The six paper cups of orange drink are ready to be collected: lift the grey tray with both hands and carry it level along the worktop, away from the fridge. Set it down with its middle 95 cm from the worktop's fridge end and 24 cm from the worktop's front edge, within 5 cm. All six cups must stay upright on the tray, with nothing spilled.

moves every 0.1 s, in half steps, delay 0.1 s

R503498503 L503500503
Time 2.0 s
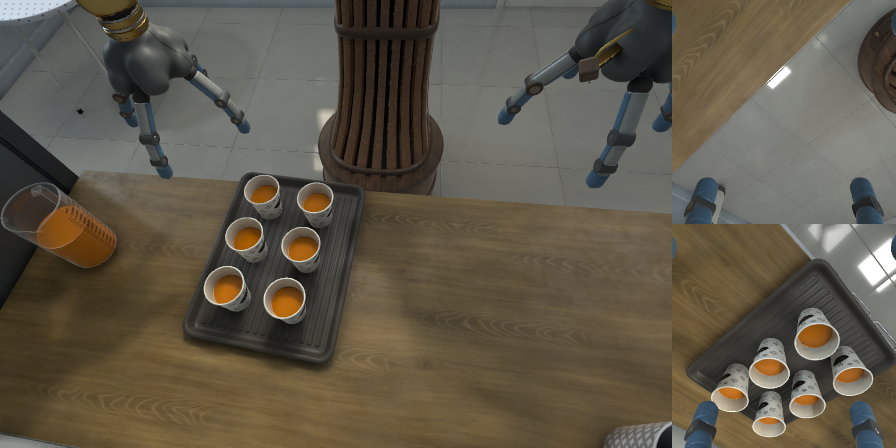C561 R424615372500600500599500486195t500390679i609500679m500609679r391500679e379559466 L588606353500600500401500514196t500610679i610500679m500390679r390500679e520550431

hold
R503498503500502500500 L500498503
R504498502499506499500 L494498503500502503500
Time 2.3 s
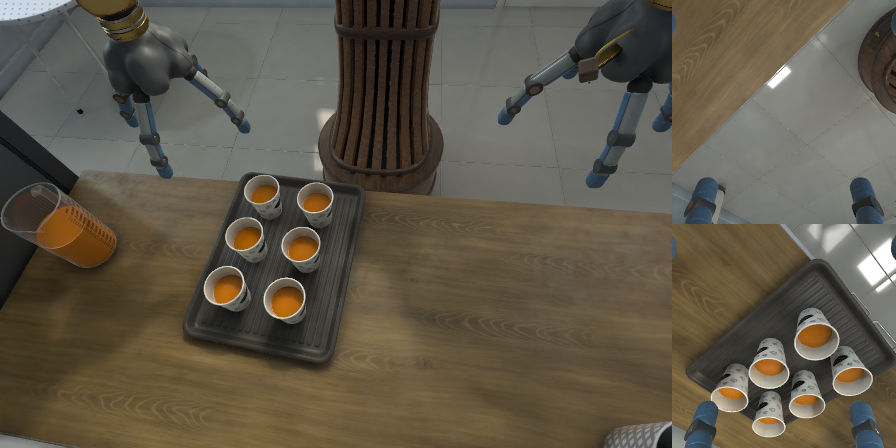C561 R424615372500600500599500486195t500390679i609500679m500609679r391500679e379559466 L588606353500600500401500514196t500610679i610500679m500390679r390500679e520550431

R504498502497512497500 L489500503500502506500
R507498502496524493500 L476502504500504508500
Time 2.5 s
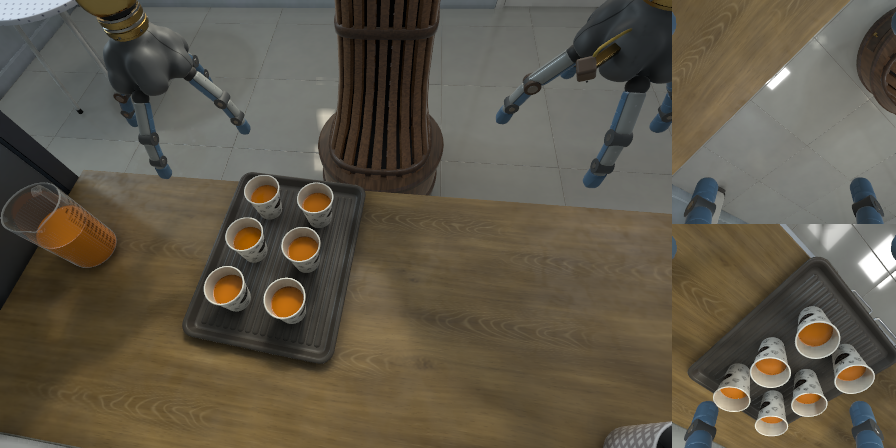C561 R424615372501600499598499481195t500390679i609500679m500609679r391500679e379559467 L586606353498600500401498515196t500610679i610500679m500390679r390500679e520549432

R508500503496534487500 L463502505498506513500
R510502502496546484500e488518511 L449504507497508517500e493486510
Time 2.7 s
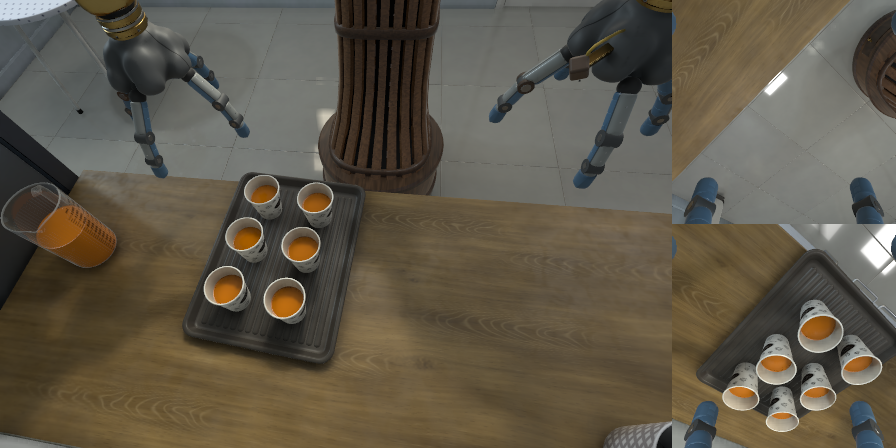C561 R425615372504600498596495472195t500390679i609500679m500609679r391500679e378560467 L583606353495600500402495517196t500610679i610500679m500390679r390500679e520549432

R511502500498556480500e485518514 L438508507497510520500e493484513
R514504500498566474500e483528519 L426510506497510523500e491486511
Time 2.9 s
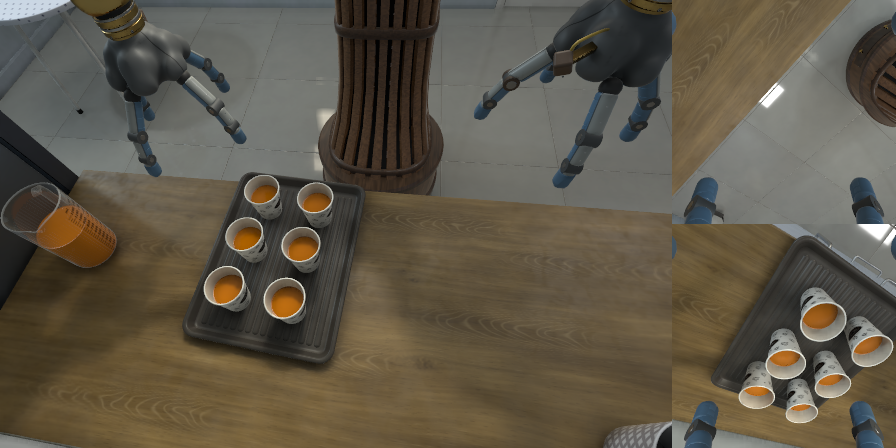C561 R426616372510599495588489454195t500390679i609500679m500609679r391500679e376561469 L576607354489599499403489520196t500610679i610500679m500390679r390500679e518547434

R514506500499572470500e478536523 L419514508496512525500e488488514
R513508499505574468500e478538523 L413516508495514527500e490484515
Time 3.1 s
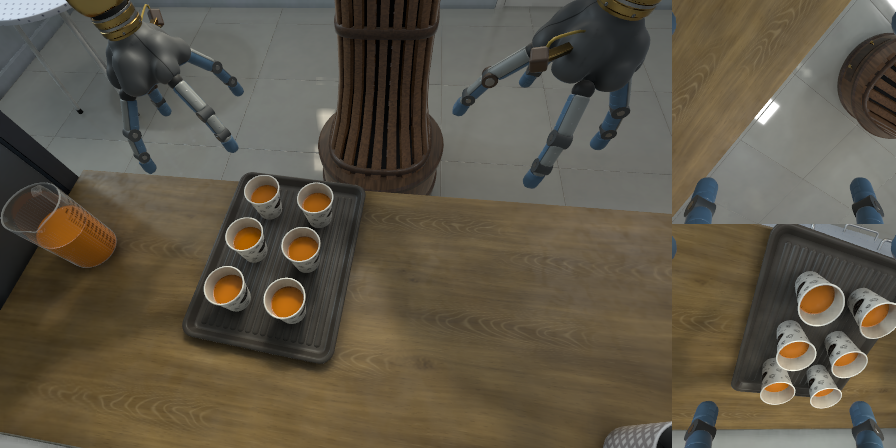C561 R428617371520597490566479428195t500390679i609500679m500609679r391500679e373565474 L564609354478597499406479526196t500610679i610500679m500390679r390500679e515544437

R514508500508574465500e480540525 L413516508494512528500
R516510502509572463500e481542524 L416518508494512528500
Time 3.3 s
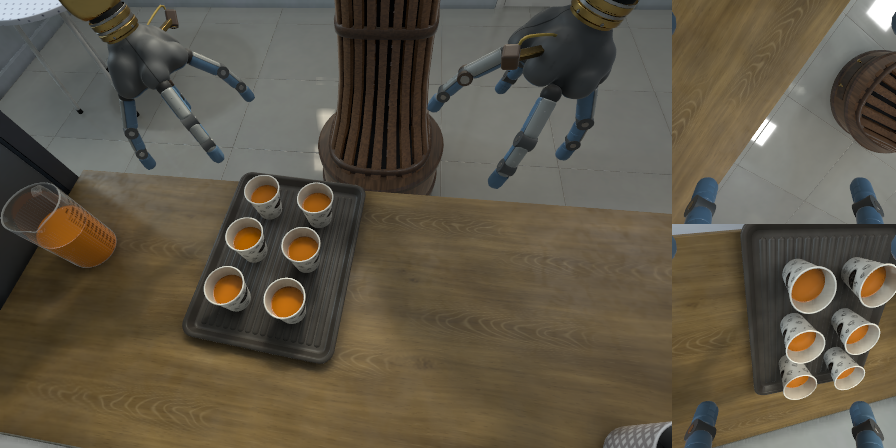C561 R429618371527595487546475415195t500390679i609500679m500609679r391500679e371567475 L556610355470595498409472530196t500610679i610500679m500390679r390500679e514543438

R516510502514572462500e481546526 L413520508494512528500
R516512499518570461500e485546522 L413522508492512529500
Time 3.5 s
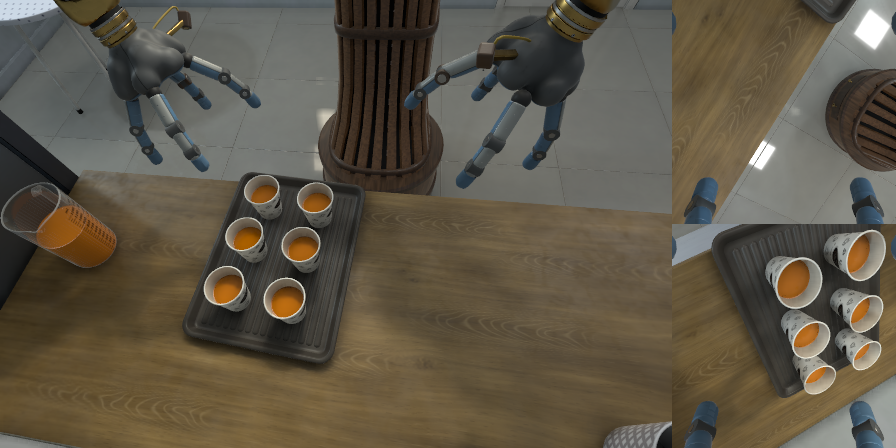C561 R431619371538591481510476403195t500390679i609500679m500609679r391500679e368573480 L544613355458591497415461536196t500610679i610500679m500390679r390500679e512541442

R516512499521568458500e484544526 L413522508491512528500
R514514500524566455500e487548527 L415526509491512528500e494508503
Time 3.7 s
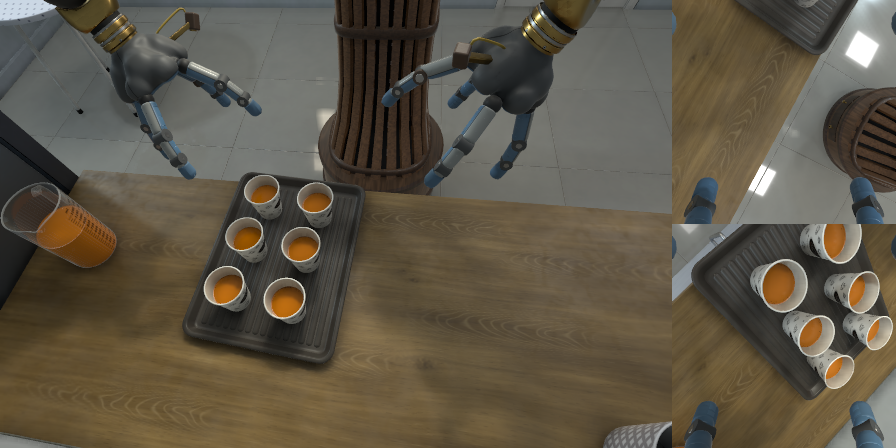C561 R433620370544587478488482402195t500390679i609500679m500609679r391500679e367575482 L536615356451587497420456540196t500610679i610500679m500390679r390500679e511541442

R514512500527564455500e488546525 L413522508491510528500
R516516502528560454500e491550522 L413526508489510527500
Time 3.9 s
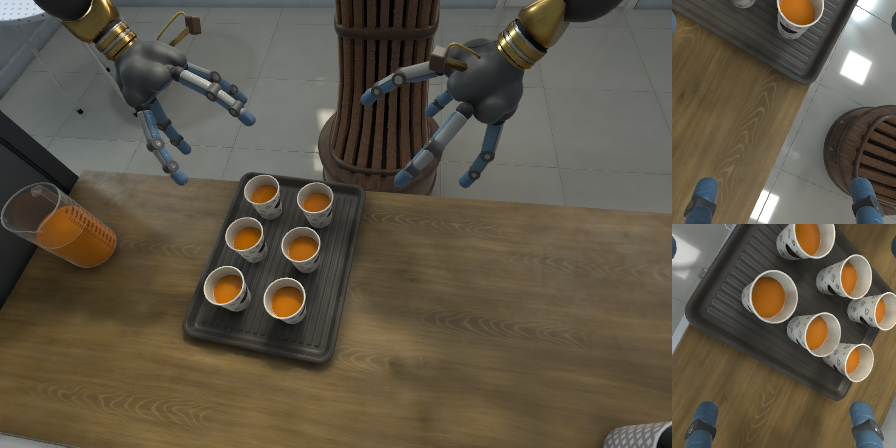C561 R434622370552581474461496408195t500390679i609500679m500609679r391500679e365580485 L526618357442581497427449545196t500610679i610500679m500390679r390500679e510541444

R516516502532558453500e492550524 L413526508489510527500
R514514500534554454500 L419526508489508527500
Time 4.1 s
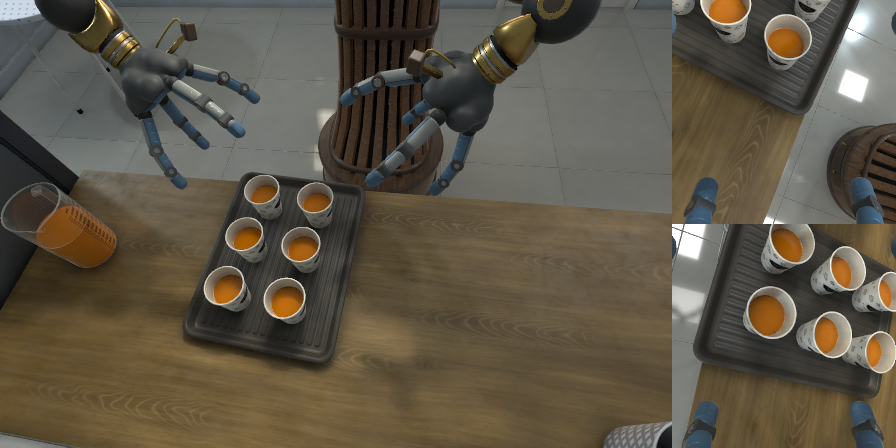C561 R436623370559575471442515420195t500390679i609500679m500609679r391500679e364584488 L515620357434575496434444550196t500610679i610500679m500390679r390500679e508541445

R516514499532546456500 L425526508488508525500
R514512500529538461500 L435522507490506521500
